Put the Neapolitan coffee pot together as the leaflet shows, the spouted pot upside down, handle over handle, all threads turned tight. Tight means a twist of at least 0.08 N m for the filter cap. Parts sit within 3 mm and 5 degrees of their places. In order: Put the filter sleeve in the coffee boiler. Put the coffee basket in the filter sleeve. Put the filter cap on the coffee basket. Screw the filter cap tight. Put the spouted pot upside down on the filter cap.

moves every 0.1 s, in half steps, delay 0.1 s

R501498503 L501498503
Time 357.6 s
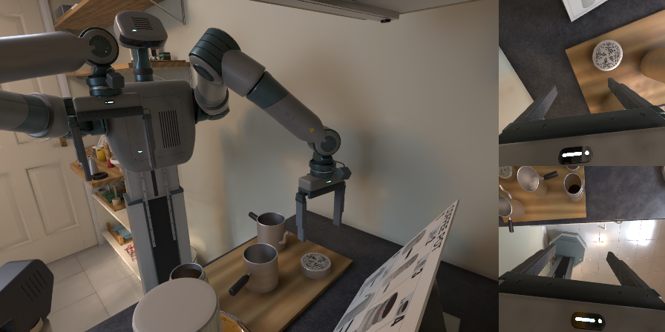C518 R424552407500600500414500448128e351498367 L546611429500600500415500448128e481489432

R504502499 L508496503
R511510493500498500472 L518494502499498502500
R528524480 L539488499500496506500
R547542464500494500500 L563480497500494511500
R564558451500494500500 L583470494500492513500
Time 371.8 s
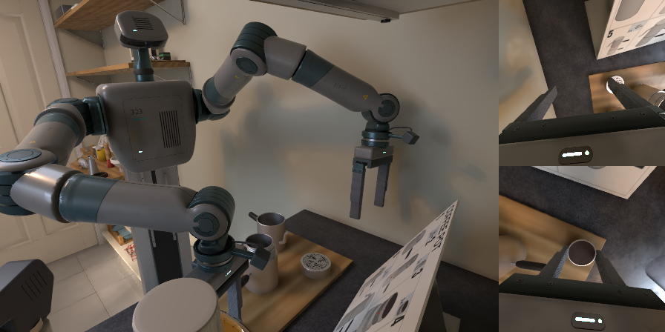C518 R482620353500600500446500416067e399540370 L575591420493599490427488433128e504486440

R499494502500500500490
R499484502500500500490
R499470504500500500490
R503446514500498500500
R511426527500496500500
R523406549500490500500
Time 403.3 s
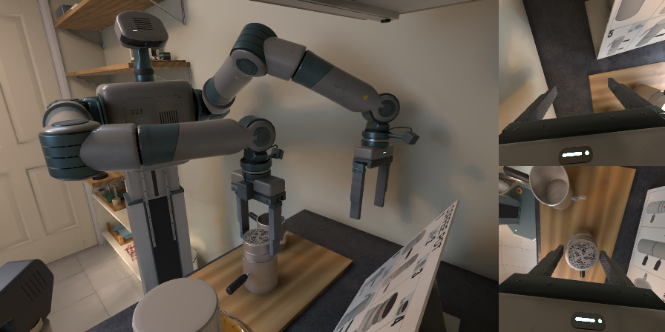C518 R502598397499600500567500426090e419529378 L575591420493599490427488433128e504486440

R497494501
R497484501 L495498502500496500500
R497470501 L492502504500494500480
R496450501 L487506506500486500500
R492438497 L482510508499480502500
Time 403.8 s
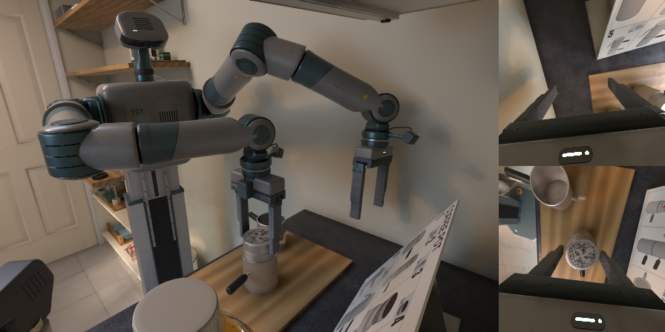C518 R501596397500600500567500426090e419528378 L575591420493599490428488432114e503486440

R480442484505500498500 L474512514499468504500
R464458470511502498500 L467516520498462506500e489500496
R448476456518502498500 L459516526497456509500e488496498
R438484448522502499500 L449516529498454512500e490492498
R433488444522502499500 L438514535498454518500
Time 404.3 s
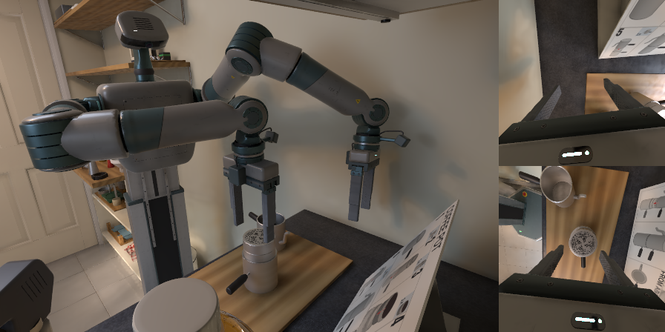C518 R497587393501600505567503425090e413524375 L570594423493599487444485418108e500485439

R432484446522502497500 L429512543500456523500
R432482448522504497500 L416508551502460529500
R432480448522504497500 L406504555505464534500
R432478448522504499500 L390500558509470539500e498488506
R432480448520502499500 L378496556512476543500e499492504
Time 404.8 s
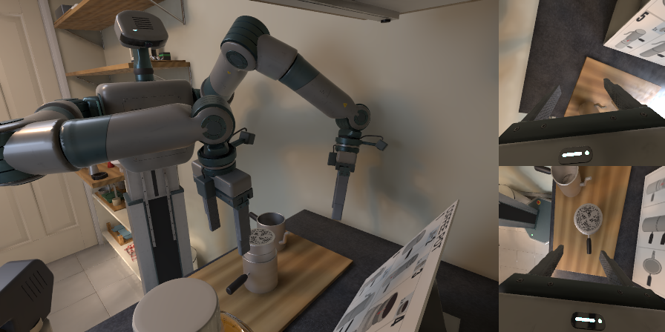C518 R484584382502598520565514426090e397526368 L555597431481597483475479406108e498482440

R433480450520502497500 L367490552518486545500e488496498
R433480450520502497500 L359486543522496544500e476504489
R435482451520504497500 L356484527526504541500e462514482
R436484454518504498500 L362486510529512538500e452524474
R443486458516502497500 L382492496527516531500e451532472
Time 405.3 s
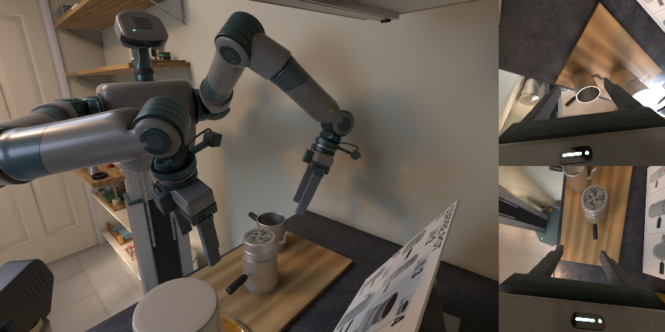C518 R469579370505593536564525427090e382528364 L526595441453588493490487401108e492481438

R450486463513502498500 L407500486525518524500e454534473
R461488471511500498500 L439508487518514515500e470534478
R471490479509502499500 L465512490
L484510496505504504500
R491496497
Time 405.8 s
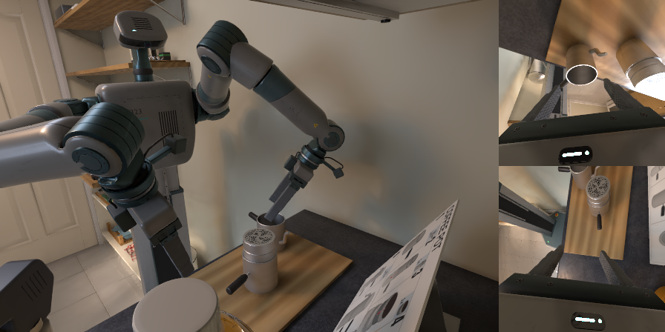C518 R461578363507590544564530429090e377529363 L511596438443581510482499402108e485485434

hold
hold
hold
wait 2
R502498505
R504498506 L501498503
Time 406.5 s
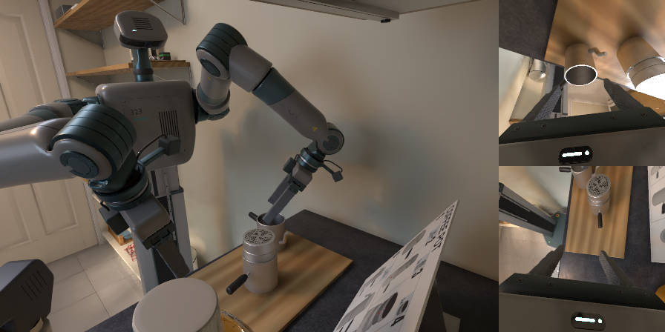C518 R460577362507589545563531429090e376529363 L510597438442581511481500402108e485486434

hold
hold
L501500503
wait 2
L501518503
L502538501
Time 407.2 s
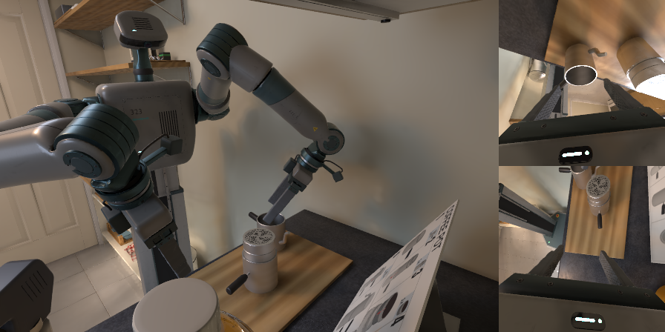C518 R460577362507589545563530429090e377529363 L510597438442581511481500402108e485487434

L502554501
L502558501
L501550503
L499536504
L499520504
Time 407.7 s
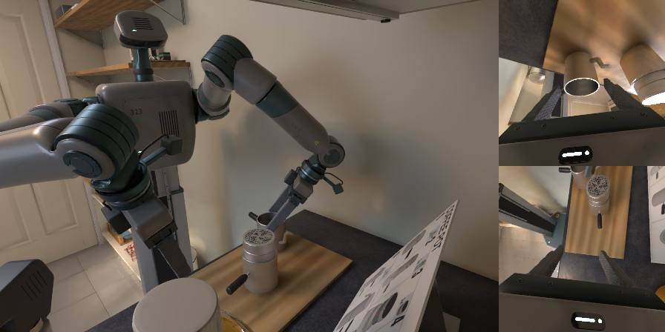C518 R460577362507589545563530429090e376529363 L511606437442580511481500402108e487494432

hold
L501502503
hold
hold
L501498503500502500462
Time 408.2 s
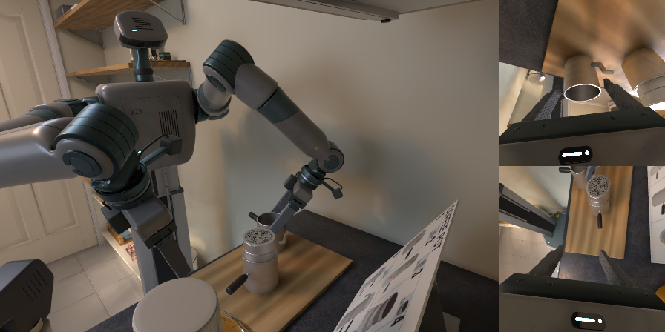C518 R460577362507589545563530429090e376529363 L511609438442581511481500402108e488496431

hold
hold
hold
R504496508503500499500 L499494504500500500490
R509494516507500498500 L499488504500500500490e505492504
R518488532513500498518 L501476503500500500490
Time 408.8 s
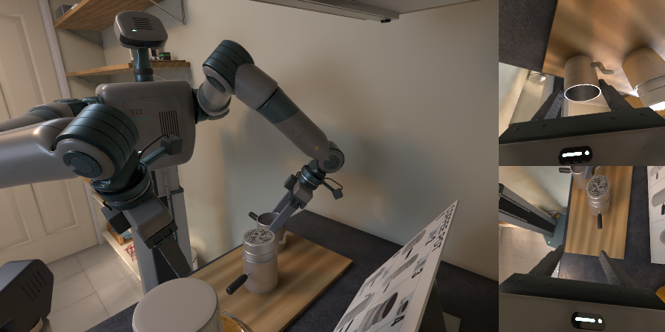C518 R460577362507589545563531429090e377529363 L511609438442581512481500402084e488496431

R529484549520502497500 L504462501
R538480560527504495500 L521454506496504501500
R542478566530504494500 L552452515489510500500e526490509
R541474568532504494500 L586454520487516502500e549504511
R543472569534504495500 L611454527489520502500e562522510
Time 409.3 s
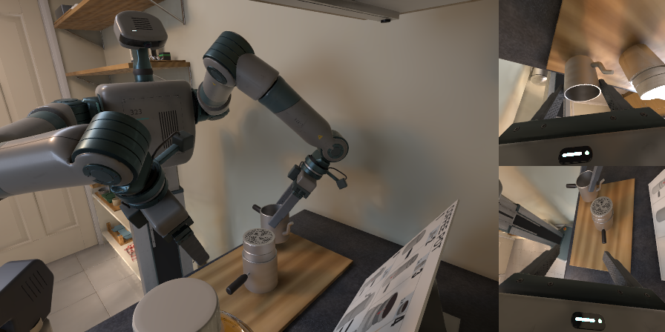C518 R467574372511580559563540434108e381532364 L515601438443581511478497403084e489491433

R548470575538504495500 L623450531496520501500e567532509
R550466580541504493500 L618440532503518499500
R549462582545504493500 L597428526505514498500
R547458581548504492500 L568416518507508498500
R544456573550504492500 L535410508
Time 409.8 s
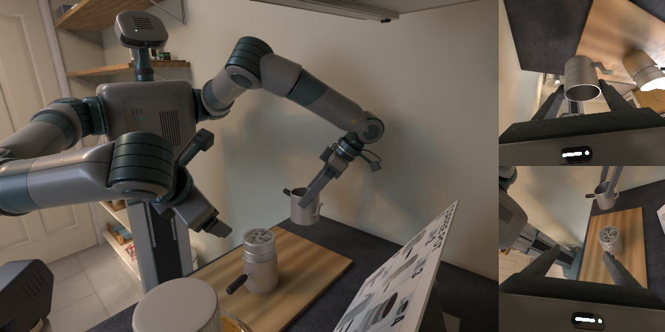C518 R477568387515561578563555445108e387538366 L538590444444581517466496406084e500494436

R541456568550502492500 L506406500500500500500e498456516
R540456559551502493500 L484406492493498502500e485442518
R538456554551500493500 L469408487486498503500e478436520
R536458547551500493500 L457410483481498506500e474434520
R534460540551500493500 L452412479476500508500e470434523
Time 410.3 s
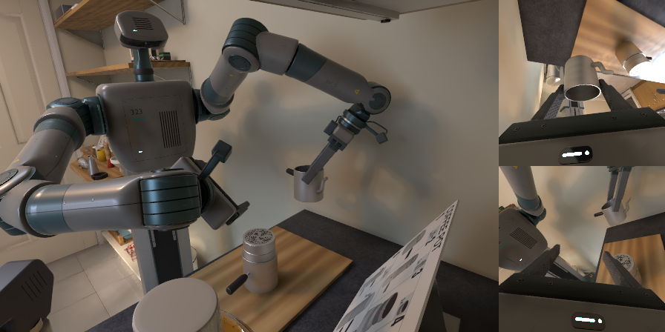C518 R486558401518526595566568469108e396551371 L537570442443581513466491406084e497480440

R533462533550500492500 L449416475471500509500e471432528
R532464529549500494500 L447420475467500509500e476426538
R532464524549500494500 L447424475465500509500e477424541
R533466520551500495500 L447426477463502508500e477430541
R534468519551498495500 L447428475464502506500e476438538
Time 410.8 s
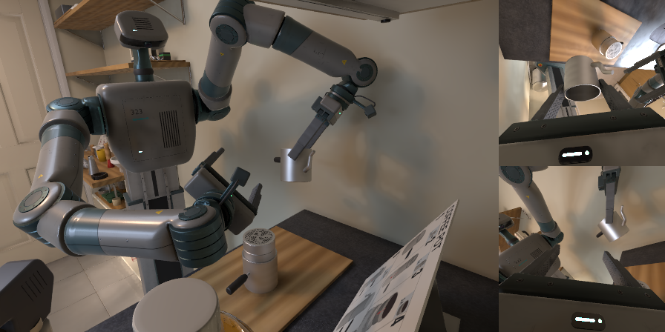C518 R493552406518494598569572491108e402560376 L528555437439580496467471410084e492468446

R533470514551498493500 L447430475462502505500
R535472510551498493500 L449432475462502505500
R535474508551498495500 L451434476459504507500
R535474508549498494500 L451434476457504506500
R537474509547498494500 L449432475456504505500e481452542
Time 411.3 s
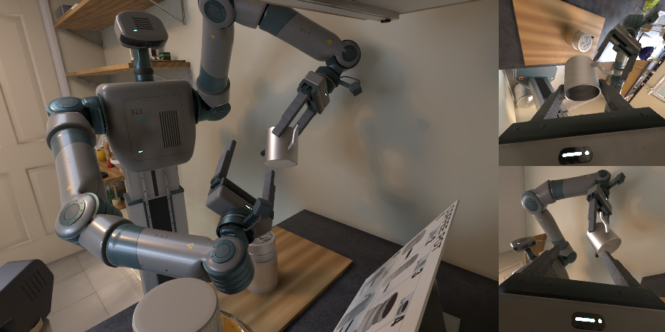C518 R500546408516459590572568518108e412570385 L518542432436573476467446423084e485455454

R532476512543498494500 L453434477458502504500e481454542
R526478511533498497500 L458440481463502502500e482462538
R515482512522500497500 L467454486470502502500e488472528
R507486509 L474466489478502501500e493482519
R502492507 L484478492487500502500
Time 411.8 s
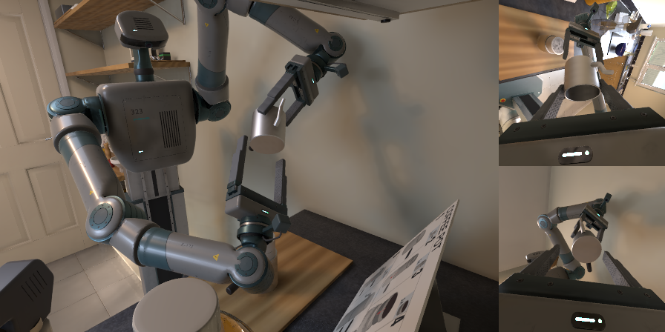C518 R507542410513438577573558535108e421577395 L509530427434563458467426441084e480445463

R501494504502500501500 L491488497
hold
hold
R497498503
hold
hold
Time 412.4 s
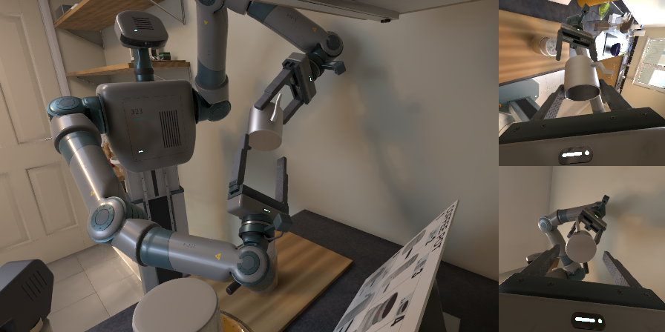C518 R507542410513437576573558535108e421577396 L508529426434562457467425443084e479444464

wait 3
R493496502 L496496501
hold
hold
L495498502
R495498502
hold
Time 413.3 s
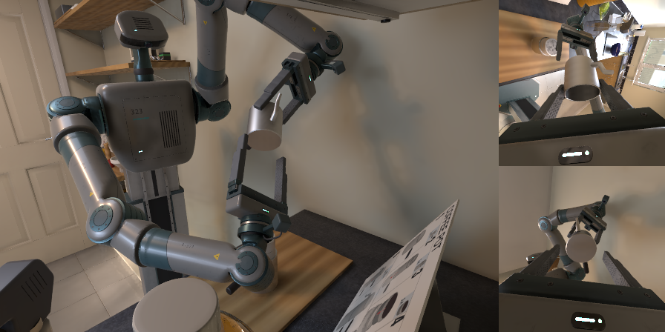C518 R507542410513437576573558535108e420577395 L508529426434562457467425443084e479444464

hold
R498484518
R499472533501498498500
R502460547
R504456554
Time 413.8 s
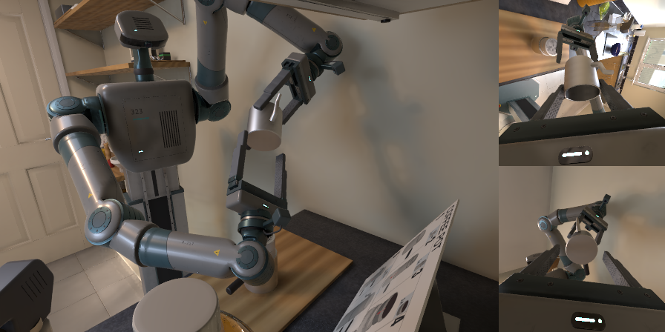C518 R507539413513437576573558536108e420578395 L508529426434562457467425443084e479444464

R506460549
R503468539
R500478523
R499486515
hold
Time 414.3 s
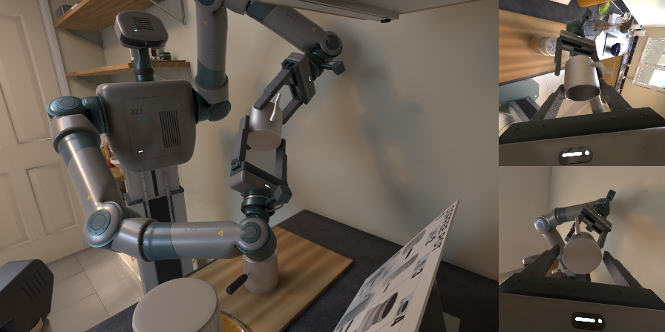C518 R508533421512437576573558536108e418580396 L508529426434562457467425443084e479444464

hold
hold
R497498503500500500462
hold
hold
L497496501
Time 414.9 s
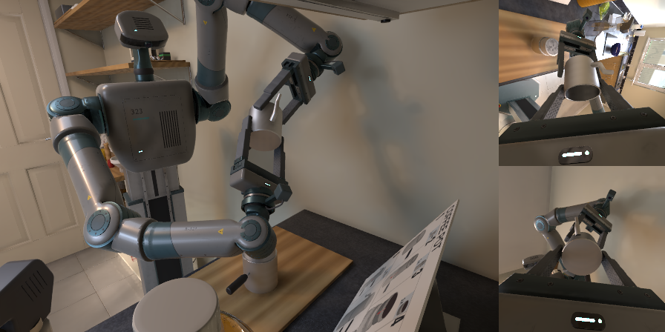C518 R508532421512436576573558536084e418580396 L508529426434562457467425443084e479444464

hold
hold
L497498501498500499519
hold
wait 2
R496498499 L497494508
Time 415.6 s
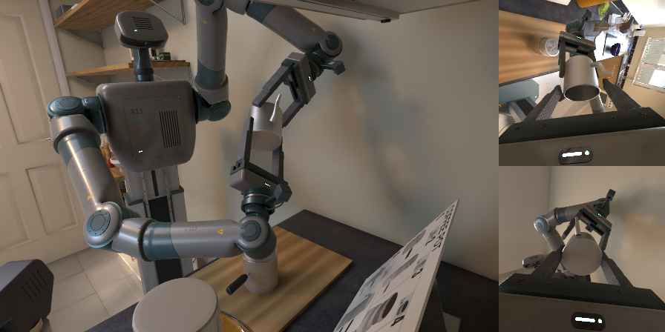C518 R508533421512437576573558536085e418580396 L508529426434562456467425443103e479444464

R494502494 L500486517
R495510485498500499500 L502474529
R493518478496500501500 L507464539503500499500
R493524478489500502500 L514464537506502496500
R493526483477500505500 L524474521509502493500
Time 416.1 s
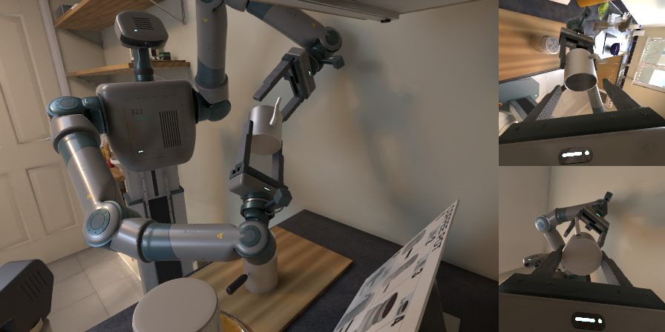C518 R508535419512438577573558535085e418579395 L509525431435562457467425443103e479442466

R495526490466500507500 L528484506510502489500
R498526495457500508500 L530492494513502488500
R498528499452498508500 L531496492513504488500
R497526501450498508500 L528498493513504488500
R497526501450498508500 L527498497510502489500
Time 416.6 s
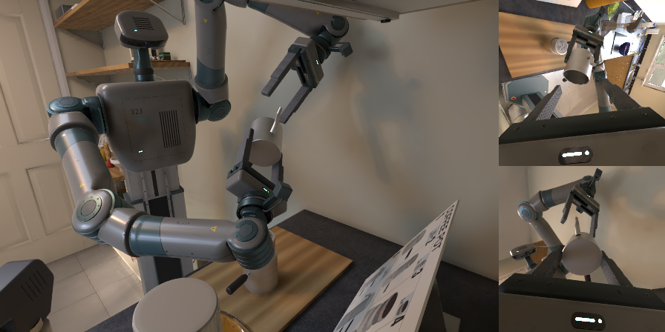C518 R507541417515460591570569519085e418570389 L515522431439570463460433438103e478442466

R498528499450500510500 L523498500508502490500e507508492
R499528497450500510500 L521496501508502490500
R497528497450500510500 L518496502507502492500
R497528497450498508500 L518496504507502492500
R496530492450498508500 L518496504506502494500
